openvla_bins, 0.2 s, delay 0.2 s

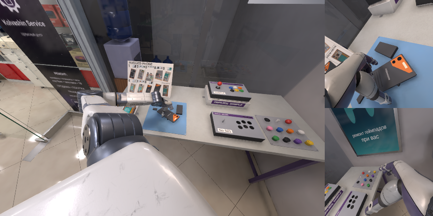R 475 130 229, 18 -18 97, 98 8 -17, 96, tips 15 -12 123, 21 106 124, 4 106 125, -13 107 122, -28 104 102. L 37 29 832, 0 70 72, -62 57 -55, 65, tips 15 7 124, 15 -101 125, 6 -44 74, -10 -40 66, -22 -39 59. Base. Head 57 46. Camera 671, 0 -69 -72

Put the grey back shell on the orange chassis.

128 128 128 128 128 128 255 128 128 128 128 128 128 128 128 128 128 128 128 128 128 128 128 128 128 130 130 129 171 128 128 128 128 128 128 128 128 128 128 128 128 128 128 128 128 128 128 128 128
